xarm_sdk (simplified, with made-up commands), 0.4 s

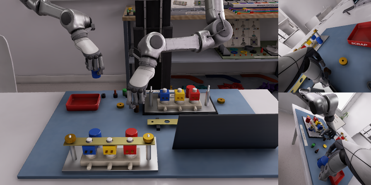R 443 -253 104, 0 0 -100, 75 67 0, 15, tips 16 30 122, 18 73 124, 7 48 68, -11 47 60. L 596 -80 40, 0 0 -100, -91 42 0, 10, tips 17 -33 122, 19 -70 124, 7 -48 70, -11 -45 62. Base. Camera 1364 -44 518, -88 -3 -48, -2 100 -2
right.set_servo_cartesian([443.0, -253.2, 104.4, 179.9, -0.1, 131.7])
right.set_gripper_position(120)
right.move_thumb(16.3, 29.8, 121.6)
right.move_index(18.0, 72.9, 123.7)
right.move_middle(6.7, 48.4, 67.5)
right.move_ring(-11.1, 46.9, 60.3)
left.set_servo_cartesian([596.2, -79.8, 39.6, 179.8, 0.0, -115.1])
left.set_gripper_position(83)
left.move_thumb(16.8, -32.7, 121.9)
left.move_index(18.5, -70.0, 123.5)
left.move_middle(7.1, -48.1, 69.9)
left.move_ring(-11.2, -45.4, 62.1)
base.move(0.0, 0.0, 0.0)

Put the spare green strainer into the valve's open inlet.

right.set_servo_cartesian([442.8, -253.2, 104.6, 180.0, 0.0, 131.7])
right.set_gripper_position(0)
right.move_thumb(20.3, 56.8, 110.7)
right.move_index(22.8, 45.3, 109.0)
right.move_middle(6.7, 48.4, 67.9)
right.move_ring(-11.1, 47.0, 60.3)
left.set_servo_cartesian([544.2, -101.7, 58.9, 179.8, 0.0, -115.1])
left.set_gripper_position(145)
left.move_thumb(15.9, -26.8, 121.9)
left.move_index(17.7, -74.5, 123.5)
left.move_middle(7.1, -46.8, 78.9)
left.move_ring(-11.1, -43.4, 70.5)
base.move(0.1, 0.0, 0.0)
